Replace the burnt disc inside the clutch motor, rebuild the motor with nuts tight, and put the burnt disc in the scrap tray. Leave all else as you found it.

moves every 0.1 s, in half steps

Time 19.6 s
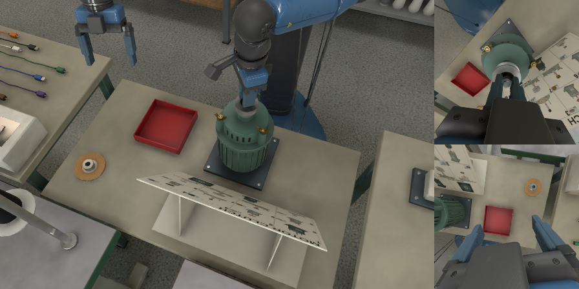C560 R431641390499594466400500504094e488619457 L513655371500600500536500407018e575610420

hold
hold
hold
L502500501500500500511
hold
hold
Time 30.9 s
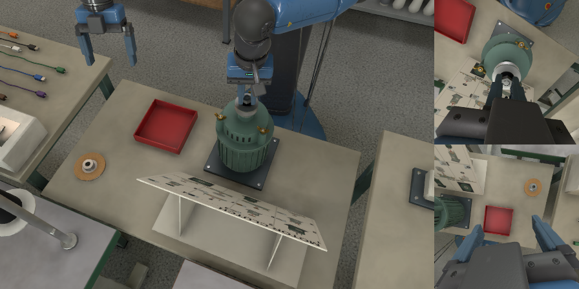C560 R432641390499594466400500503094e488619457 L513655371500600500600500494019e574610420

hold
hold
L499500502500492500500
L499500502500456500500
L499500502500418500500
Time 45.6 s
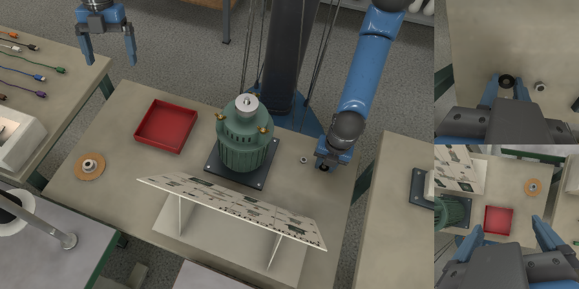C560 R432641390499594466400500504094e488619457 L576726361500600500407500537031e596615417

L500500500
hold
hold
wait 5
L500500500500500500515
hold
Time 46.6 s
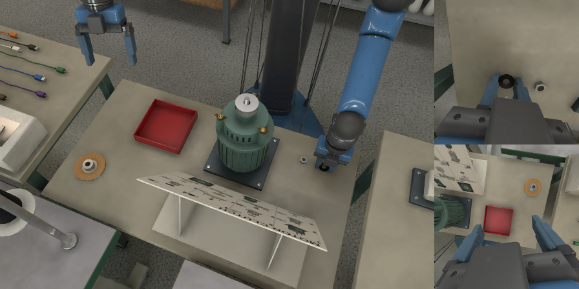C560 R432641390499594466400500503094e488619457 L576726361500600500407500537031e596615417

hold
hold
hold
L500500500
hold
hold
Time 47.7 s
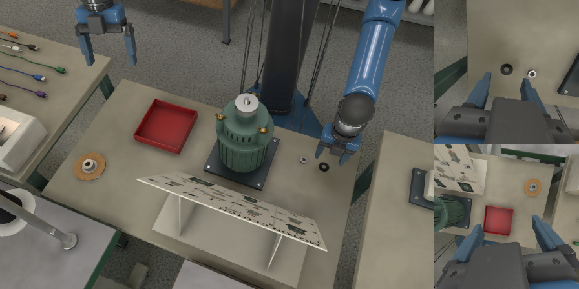C560 R432641390499594466400500503094e488619457 L576709361499600498407500537066e601618430

L498398499495500503500
L500398500495500503500
L500398500495500503500
L494396498495500503500
L487396500495500503500
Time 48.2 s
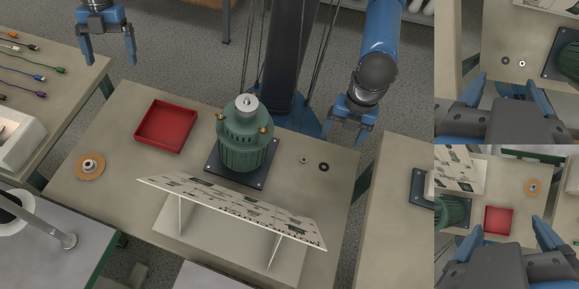C560 R432641390499594466400500503094e488619457 L575680360497600492407500537076e604620440

L476400505495500503500
L460406507495500503500
L443414508493500502500
L430426511493500502500
L417442513495500503500
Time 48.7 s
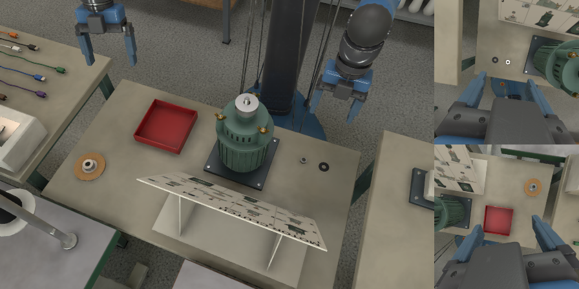C560 R432641390499594466400500504094e488619457 L563658362495599486407500536076e603620439

L408458515495502503500
L401472517495500503500
L399482518494500505500
L397490518494500505500
L399492518495500503500
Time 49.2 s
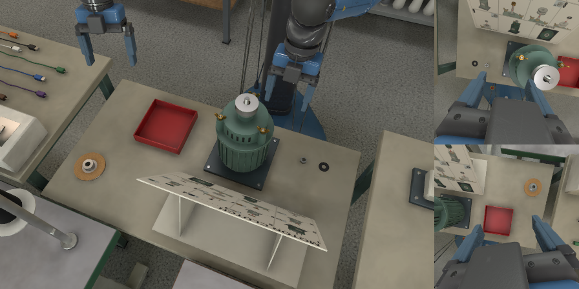C560 R432641390499594466400500504094e488619457 L533651367493598480407500536076e593618432

L401494517495502503500
L406494516495500503500
L427496514497500503500
L452496509497500503500
L476498503
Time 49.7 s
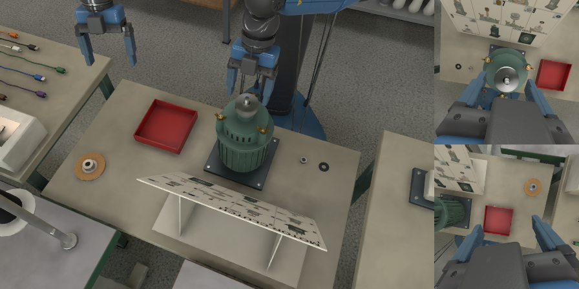C560 R431641390499594466400500504094e488619457 L513650369491597476407501536076e581615428

L493498502
hold
L502500501
hold
hold
L500520500
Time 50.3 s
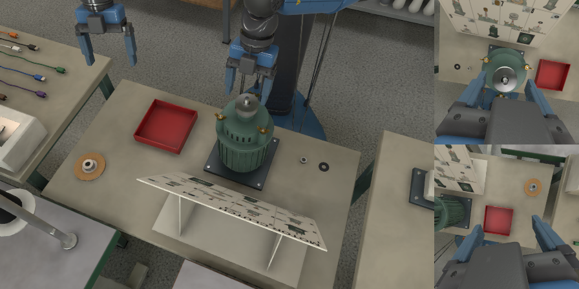C560 R432641390499594466400500503094e488619457 L512650370491597476407500536076e581615428

L501538498
L502544499
L502540499
L500530500
L500520500
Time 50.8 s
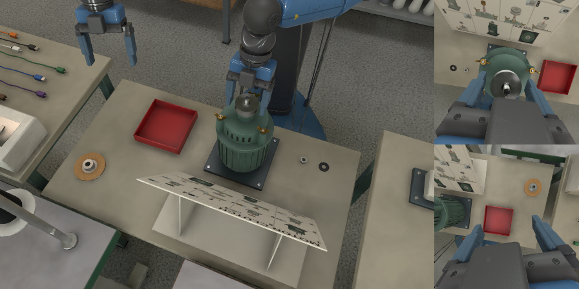C560 R432641390499594466400500503094e488619457 L513660369491597476407500536076e583615429

L499510502
hold
hold
L500500500500500500460
L500500500500500500460
L500498500500500500460
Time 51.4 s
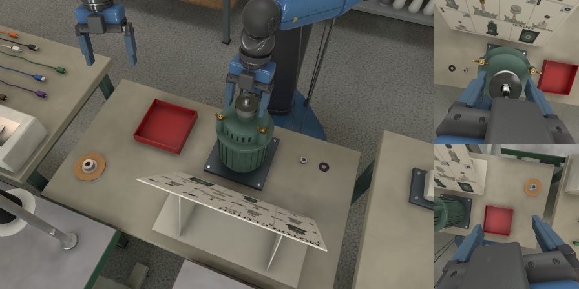C560 R432641390499594466400500503094e488619457 L512662370491597476407500537076e583615429

hold
L500500500500500500460
L500500500500500500490
L502500501500500500490
L502500501500500500490
hold
L500500500
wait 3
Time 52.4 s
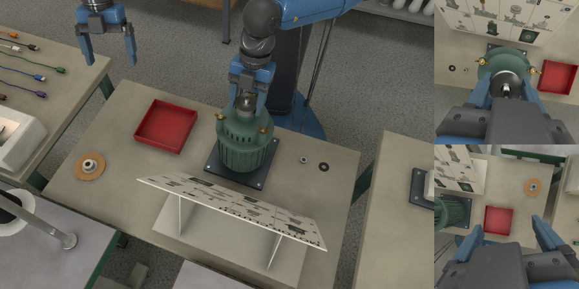C560 R432641390499594466400500503094e488619457 L512661370491597476407500537058e583615429

L500478500
L500456500
L500446500
L504448499
L526468489
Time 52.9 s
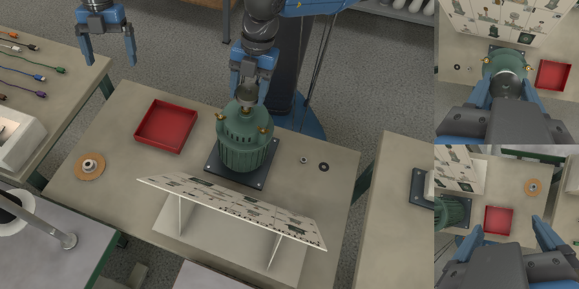C560 R432641390499594466400500503094e488619457 L513650369490597476407500537058e581615428

L550492477
L574502468
L593504461
L600504458
L598502458
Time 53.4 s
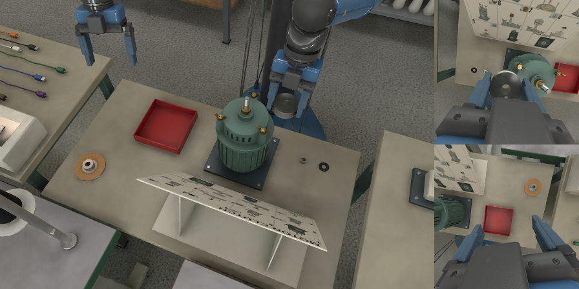C560 R432641390499594466400500503094e488619457 L534651361490597476407499537058e592618430

L598502458
L598506458
L595514459
L593524459
L590540462
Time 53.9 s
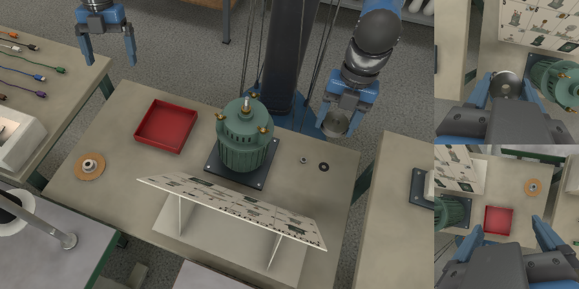C560 R432641390499594466400500503094e488619457 L563655348490597476407499537058e600619433

L583558466498502499500
L567574472
L552586478
L536596485
L521602492
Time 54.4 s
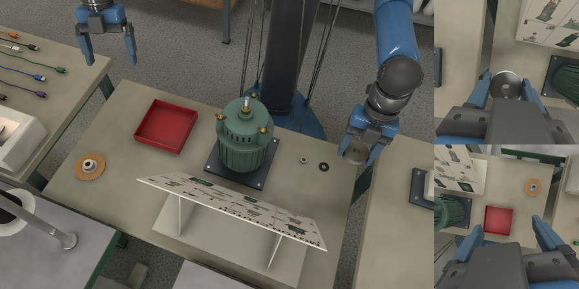C560 R432641390499594466400500503094e488619457 L578676343490597476407499538058e604619434

L509606497
L502606499
L498606499
L498604501
L498600501
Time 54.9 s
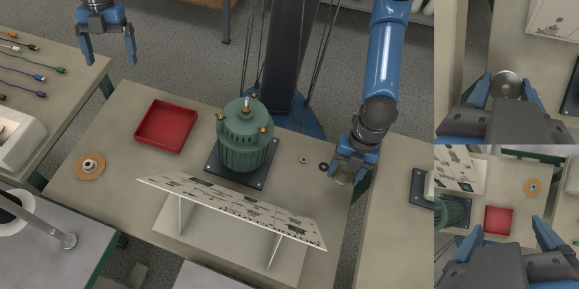C560 R432641390499594466400500504094e488619457 L580708342490597476407500537058e602618428

L498592501
L496574501
L496556501
L498536499
L499520502
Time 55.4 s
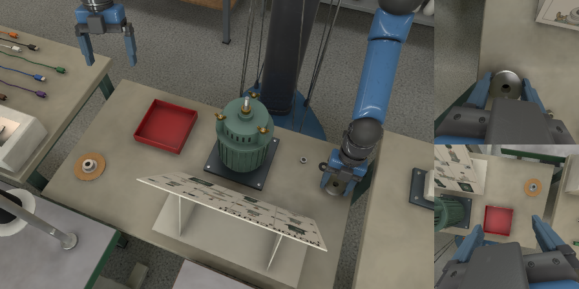C560 R432641390499594466400500504094e488619457 L580724342490596476407500538058e599614414

L499508502
hold
hold
hold
L500500500
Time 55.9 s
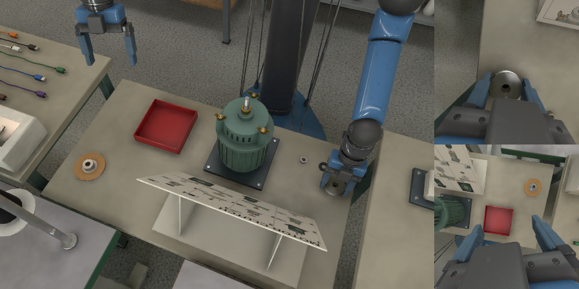C560 R432641390499594466400500503094e488619457 L580725342490596476407500537058e599613413

hold
hold
hold
L500500500500500500519
hold
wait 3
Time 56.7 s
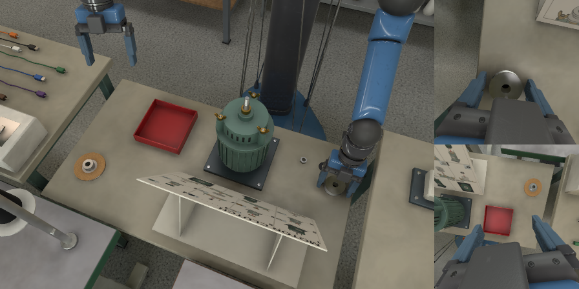C560 R432641390499594466400500504094e488619457 L580725342490596476407500537076e599613413

hold
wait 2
L500478500
L499454502501500498466
L501432504501502498500
L499414502500506500500
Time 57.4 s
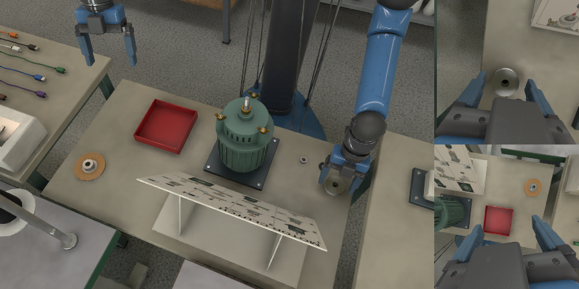C560 R432641390499594466400500503094e488619457 L579716342491597476408500538077e601617422

L500404500500508500500
L500402500500508500500
L500400500500508500500
L500398500502508501500
L496398501502510501500
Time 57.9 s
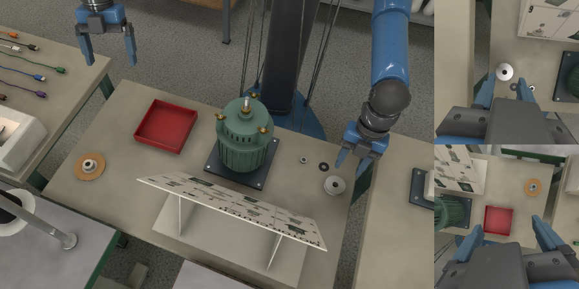C560 R432641390499594466400500503094e488619457 L579691342489596476410500544043e604619433

L489400503500510500500
L478402510500510500500
L468406516502510501500
L453414519502510501500
L438426526500512500500
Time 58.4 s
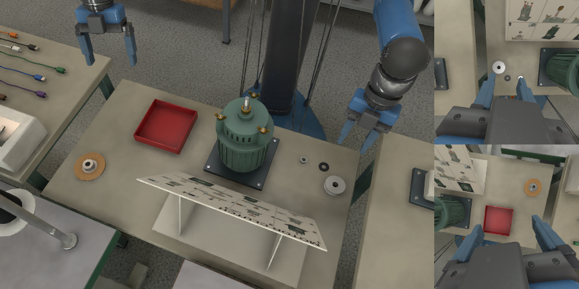C560 R432641390499594466400500504094e488619457 L572662345486596478415500553043e603619434

L426442532501512498500
L416456536502510501500
L410468538502510501500
L407480539500510500500
L407490541500510500500
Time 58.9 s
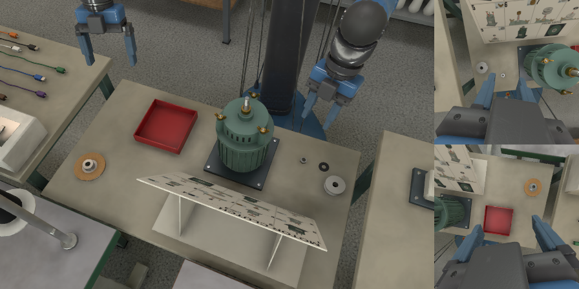C560 R432641390499594466400500504094e488619457 L549651355485597479421501561043e598619432

L407494541501508502500
L407496541501508502500
L407496541500508500500
L410496538500508500500
L416496536501508502500
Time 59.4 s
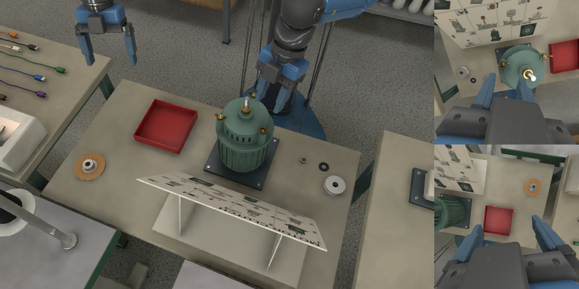C560 R432641390499594466400500504094e488619457 L523650365483597480426501567043e588617429

L435498531501506502500
L456498521500504500500
L478498510
L495498503
L500498500
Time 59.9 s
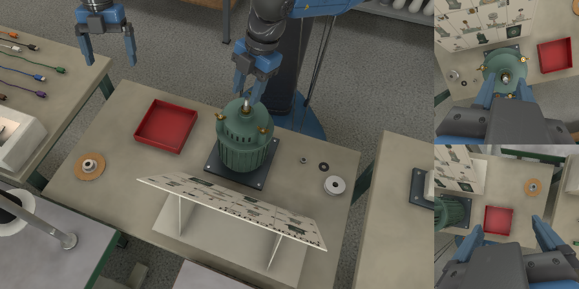C560 R432641390499594466400500504094e488619457 L512650370483597481428501570043e583615428

hold
L500504500
L500524500
L499546502
L501556502
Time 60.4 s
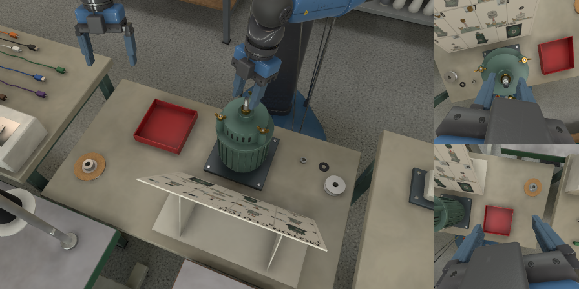C560 R432641390499594466400500504094e488619457 L512655370483597481428500570043e584615429

L502554501
L500540500
L500526500
hold
hold
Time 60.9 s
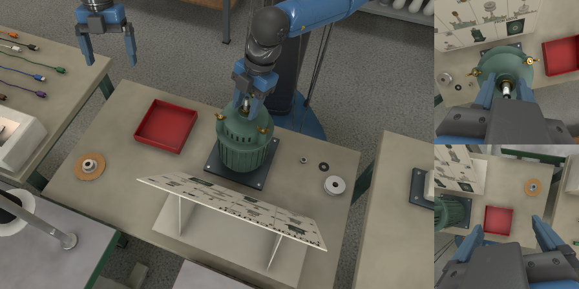C560 R432641390499594466400500504094e488619457 L512665370482597481428500570043e585616430

L500500500
L500500500500502500460
L500500500500502500460
L502500501500500500460
hold
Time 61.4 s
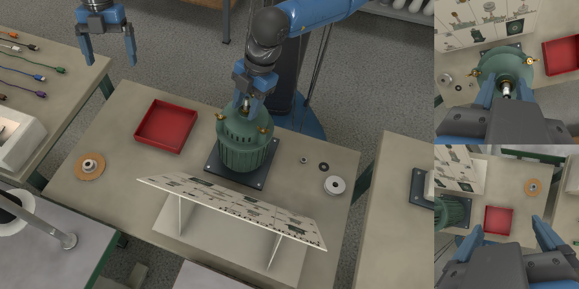C560 R432641390499594466400500503094e488619457 L512665370482597481429500570043e585616430

hold
L499498502500500500469
hold
hold
L500500500
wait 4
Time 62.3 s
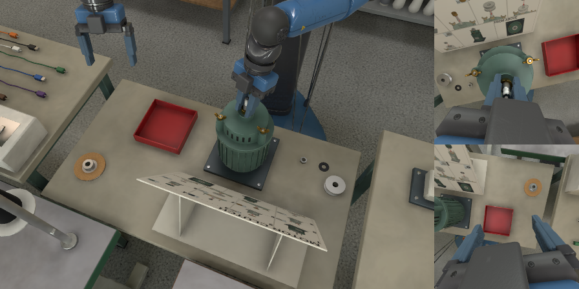C560 R432641390499594466400500503094e488619457 L512665370482597481429500570022e585616430

L500482500
L500464500
L500452500
L500448500
L500452500
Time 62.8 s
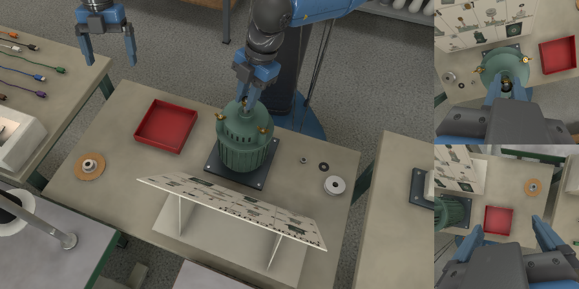C560 R432641390499594466400500503094e488619457 L512655370482597481429500570022e584616429

L505460497500498500500
L527478487500494500500
L553496476500488500500
L579504467500482500500
L595506459500476500500
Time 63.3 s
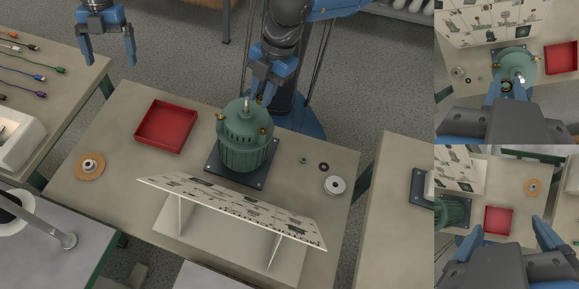C560 R431641390499594466400500503094e488619457 L523650366484597480423500564022e589617430

L601514455500474500500
L598524456500472500500
L593538459500470500500
L587554461499470498500
L574572468499480498500
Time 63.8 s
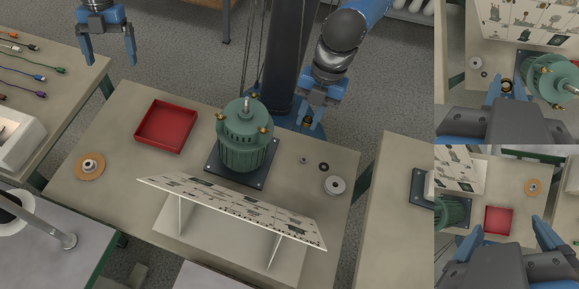C560 R432641390499594466400500503094e488619457 L549659354489597477409500541022e598619434

L557586475
L541598483
L526606491
L512608495
L502610499
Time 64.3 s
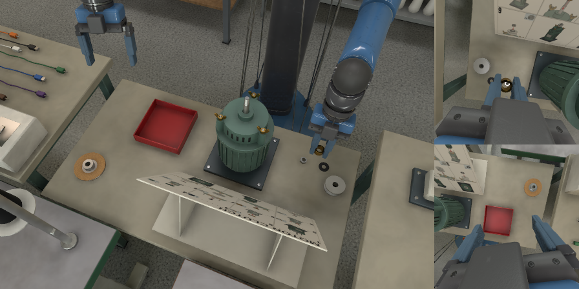C560 R432641390499594466400500504094e488619457 L560687350491597476407500537022e601619435

L500610500
L498608501
L498604501
L498596499
L498576499
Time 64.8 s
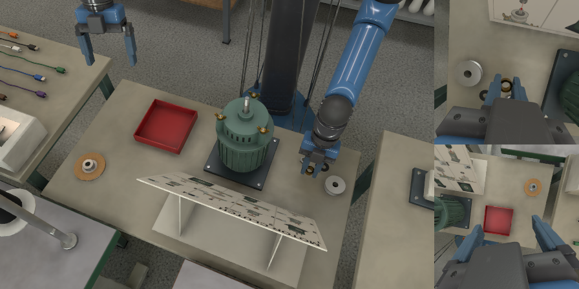C560 R432641390499594466400500504094e488619457 L560716350491597476407500537022e596617425

L498554501
L498536501
L499522502
L499510502
hold
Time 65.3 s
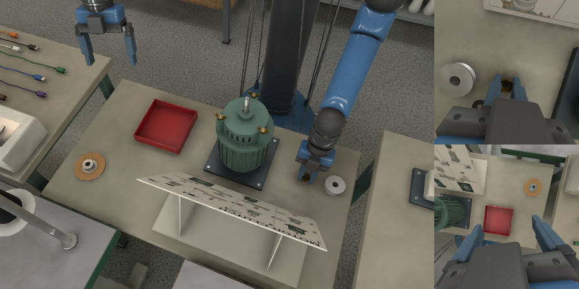C560 R432641390499594466400500503094e488619457 L560725350490597476407500538022e592614416

hold
hold
L500500500
hold
hold
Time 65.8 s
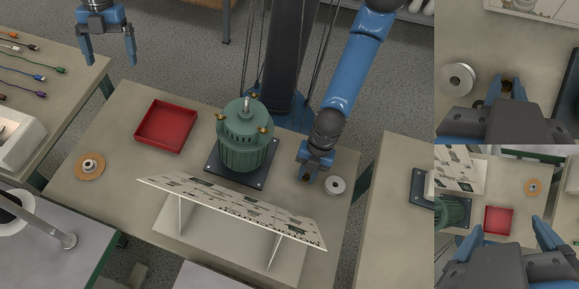C560 R432641390499594466400500504094e488619457 L560725350490597476407500538022e592614416

hold
L500500500500500500520
hold
hold
hold
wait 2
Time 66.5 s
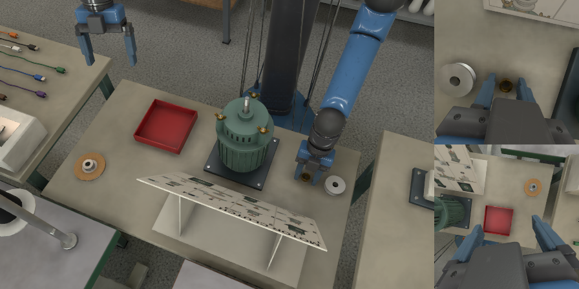C560 R432641390499594466400500503094e488619457 L560725350490597476407500538042e591614416

hold
hold
L500478500
L500452500500500500488
L501430504502500499500
L503412505505500497500
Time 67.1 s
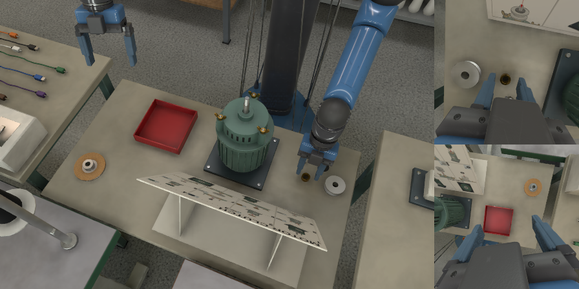C560 R432641390499594466400500503094e488619457 L560713350491597477407500538042e596617425

L501400502507500498500
L499396502507498498500
L494396507507498496500
L488398513509500497500
L477402520509500497500
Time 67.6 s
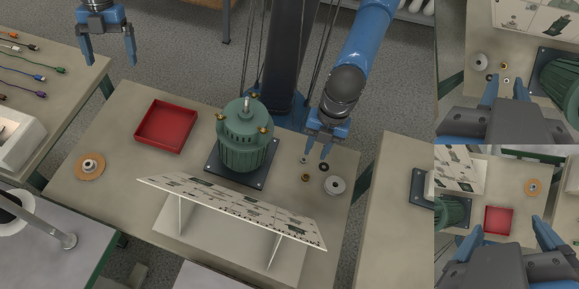C560 R432641390499594466400500503094e488619457 L559687352493598483407500537030e599619432

L468408532509506497500
L457420541510532495500
L445436551510560495500
L437452559508580494500
L429462565506588493500
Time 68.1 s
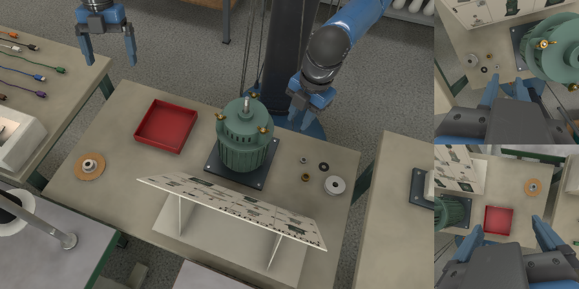C560 R432641390499594466400500504094e488619457 L544667365494600494436501576030e596618432

L423476569506586493500
L423488571505582491500
L425492570502578492500
L428494566502572494500
L443496552502556494500
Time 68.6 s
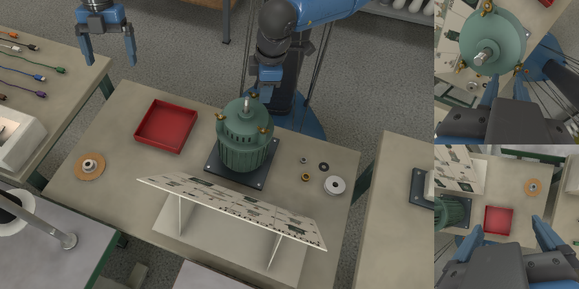C560 R432641390499594466400500504094e488619457 L523664383499600499504501600030e588617431

L460498536501538496500
L480500517500520500500
L496500505
hold
hold
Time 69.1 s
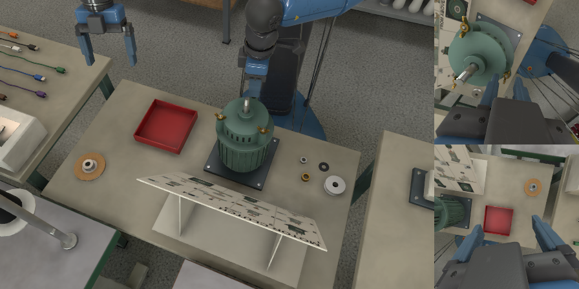C560 R432641390499594466400500503094e488619457 L519664387500600500517500599030e585616431

L500516500
L498532499
L500532500
L500522500
L500512500
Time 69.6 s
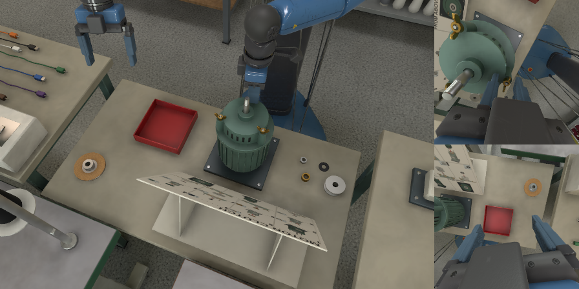C560 R432641390499594466400500504094e488619457 L519670387500600500516500599030e585616432

hold
hold
L500498500500500500470
hold
hold
hold
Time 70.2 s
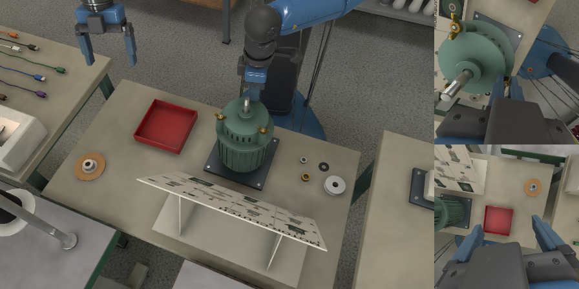C560 R432641390499594466400500504094e488619457 L519670387500600500516500599013e585616432

hold
hold
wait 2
L501500498500454500500
L501500498500406500500
L500500500500392500500
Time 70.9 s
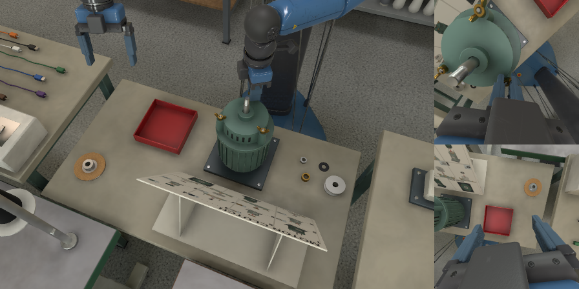C560 R432641390499594466400500504094e488619457 L519670387500600500471500596012e585616432

L500500500500392500500
L500500500500392500500
L500500500500398500518
L500500500500436500500
hold
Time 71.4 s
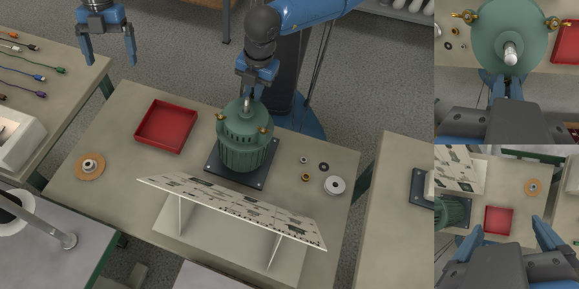C560 R432641390499594466400500503094e488619457 L519670387500600500411500546019e585616432

hold
L500500500500500500500
hold
L501498504
L501490523
L502486542
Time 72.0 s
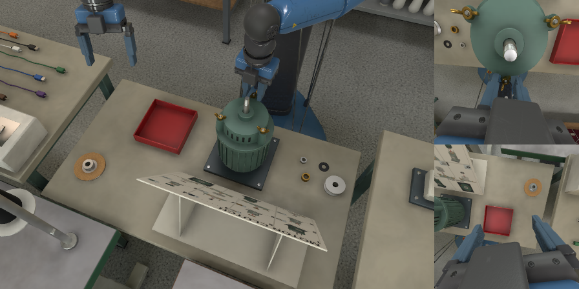C560 R432641390499594466400500503094e488619457 L519670388500600500411500546030e586617433

L494488536
L485496523
L478498510
L476500505
L476498497
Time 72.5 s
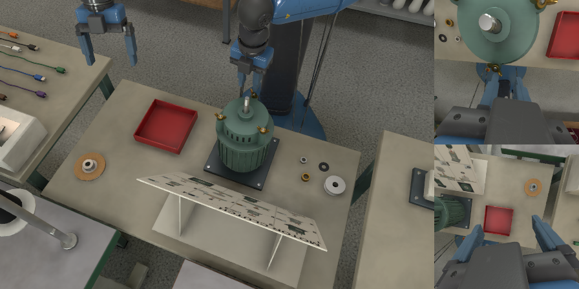C560 R432641390499594466400500503094e488619457 L516668394501600500411501546030e584616434

L479498487
L485498481
L489500474
L484500462
L483500458
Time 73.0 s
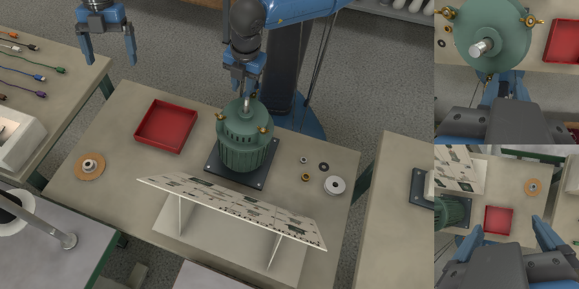C560 R432641391499594466400500504094e488619457 L512668390501600500411501546030e579614430

L496498465
L512498481
L523500492
L526500495
L526500504
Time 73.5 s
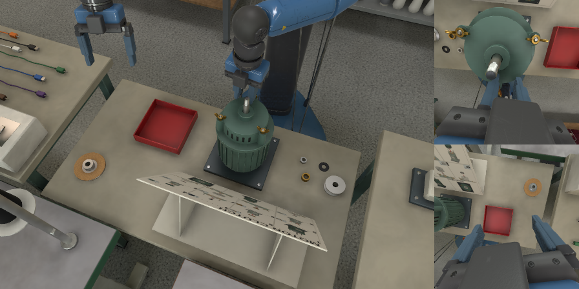C560 R431641390499594466400500504094e488619457 L513668384500600500411500546029e580614428

L522500511500500500500
L516500517
L513500527
L516500538
L516500544
